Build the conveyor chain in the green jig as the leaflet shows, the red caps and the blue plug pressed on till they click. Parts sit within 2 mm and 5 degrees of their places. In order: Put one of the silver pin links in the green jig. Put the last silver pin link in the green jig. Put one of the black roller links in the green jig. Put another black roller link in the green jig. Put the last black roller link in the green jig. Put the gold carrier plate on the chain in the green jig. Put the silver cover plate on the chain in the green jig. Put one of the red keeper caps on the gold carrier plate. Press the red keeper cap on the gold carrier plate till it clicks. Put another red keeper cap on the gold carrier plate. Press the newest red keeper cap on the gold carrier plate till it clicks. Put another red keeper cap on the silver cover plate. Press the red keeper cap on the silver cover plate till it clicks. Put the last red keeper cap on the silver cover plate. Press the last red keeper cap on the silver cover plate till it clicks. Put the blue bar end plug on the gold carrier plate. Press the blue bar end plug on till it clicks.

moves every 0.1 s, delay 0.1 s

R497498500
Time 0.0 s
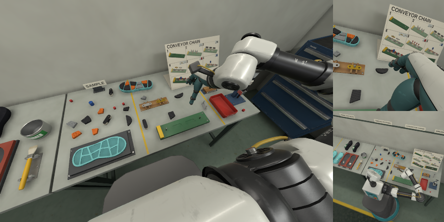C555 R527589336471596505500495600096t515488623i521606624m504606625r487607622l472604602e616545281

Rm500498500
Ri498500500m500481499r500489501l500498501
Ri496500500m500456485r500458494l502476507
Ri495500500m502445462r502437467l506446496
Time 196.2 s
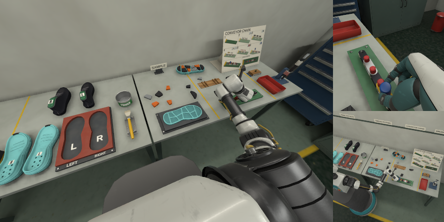C555 R625636374527583549588499453010t515527624i515560625m507545562r490542556l478541551e590607282

hold
Rt501511497i502490497
Rt500504499i500496499
Rt500499500i500501500
Rt500497500i499503500
Rt500495500i500505500
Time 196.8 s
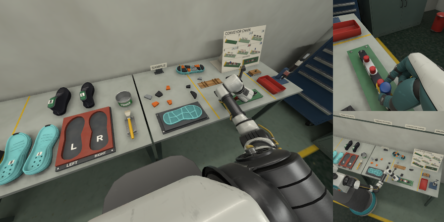C555 R625636374527583549588499453012t515526624i515562626m507545562r490542556l478541551e590607282

Rt500494500i500509500m500499505r500500503l500500503
Rt500498500i500507500m500499504r500499504l500499503
Rt500501500m500499508r500498507l501498506
Rm499499507
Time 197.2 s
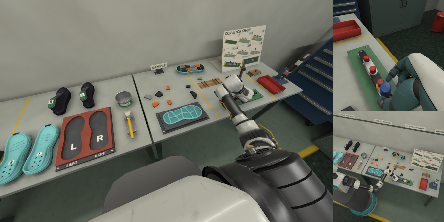C555 R625636374527583549588499453021t515521624i515570626m507544566r490541560l478541554e590607282

Rm499500506r500499505l500500503
R499497499m500500502r500500502l500500502
R499490499m500500502r500500502l500500502
R498483500
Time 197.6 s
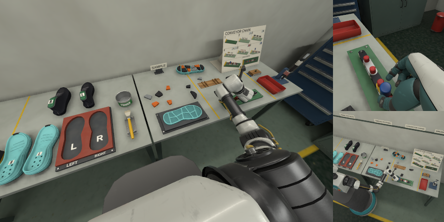C555 R625635374527583549588499453019t515523624i515571626m506543573r490540565l478540558e590606282

R492482502
R486487505
R484496506
R487502506
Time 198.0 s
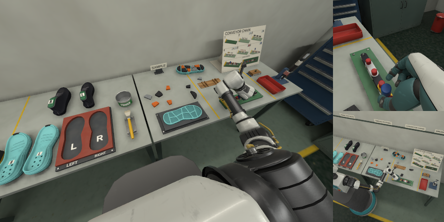C555 R622630375527583549588499453019t515523624i515571626m506543574r490540566l478539559e589606284

R492507502500500501500
R496508500500500502500
R498511498500500503500
R498516499499500504500i499498499
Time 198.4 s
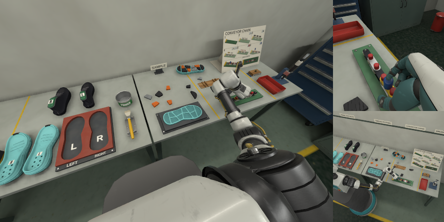C555 R619631377527583549588500453019t515523624i516572626m506543574r490540566l478539559e585608286

R498519499i498498500
R498521500498500505500i498499500
R498521500
hold
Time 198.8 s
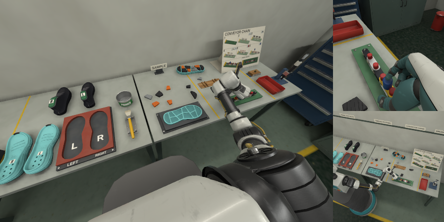C555 R620632378526583549588500453019t515523624i518570625m506543574r490540566l478539559e586608288

hold
Ri496500501
hold
R497515501499499504500t500486500i494517501
R497505501499499502500t500474500i492533499
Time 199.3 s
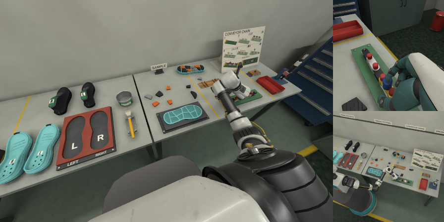C555 R620632378526583549588500453021t515520624i517571625m506543574r490540566l478539559e586608288

R498492501499500500500t500471500i491543494
R501478500500500500500i493541492
R506462502501497500500t500488498i501515495
R513454502501492500500i504497502
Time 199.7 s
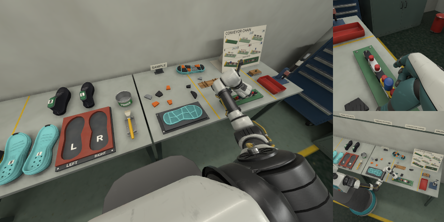C555 R620627377527583549589499453071t515492624i510613619m506543574r490540566l478539559e585607286

R522456505501488500500i505493504
R529460507501485500500i503494503
R528467508500486501500
R522474507500488501500
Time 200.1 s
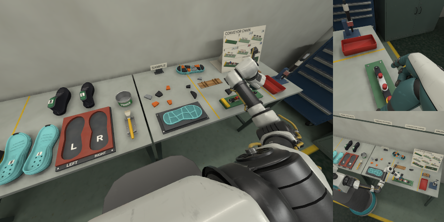C555 R629611380518583553595499469072t515488623i515606623m506543574r490540566l478539559e600594284

R512483504500492501500
R505491501
hold
hold
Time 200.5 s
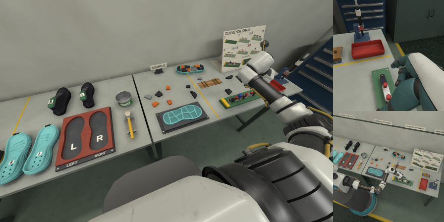C555 R633606382512583554598500478071t515488623i515606623m506543574r490540566l478539559e611577281

hold
R499498499
hold
hold
hold
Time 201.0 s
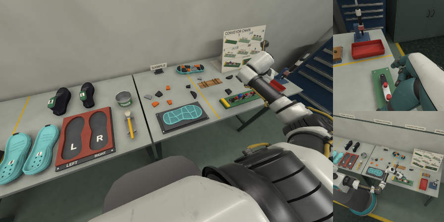C555 R633606382512583554597500478071t515488623i515606623m506543574r490540566l478539559e610578281

hold
hold
hold
hold
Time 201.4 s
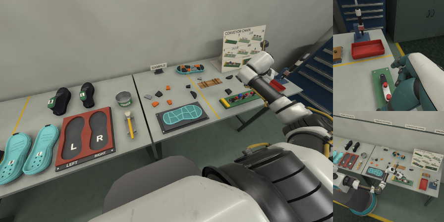C555 R633606382512583554597500478071t515488623i515606623m506543574r490540566l478539559e610578281

hold
hold
